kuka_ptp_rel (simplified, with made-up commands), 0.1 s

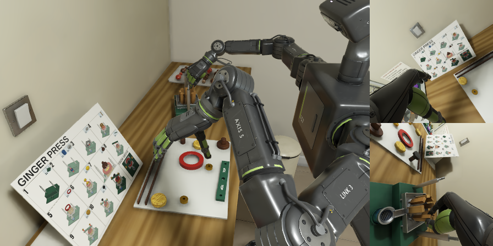R joints 90 86 -95 78 123 -50 -84, 488 -549 146, 36 -22 -91, 58 81 4, 0, tips 15 36 124, 16 57 126, 7 45 63, -10 43 56, -22 42 51. L joints 91 51 -59 121 71 -102 62, 449 195 307, 0 0 -100, -100 0 0, 96, tips 15 12 123, 21 -106 124, 4 -106 125, -13 -107 122, -28 -104 102. Torso joints 437. Base. Camera 385 726 736, 9 -84 -54, -99 -11 -1

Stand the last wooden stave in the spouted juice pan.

R: PTP_REL {A1 -0.36, A2 -0.16, A3 -0.11, A4 -0.29, A5 0.64, A6 0.28, A7 -0.44}
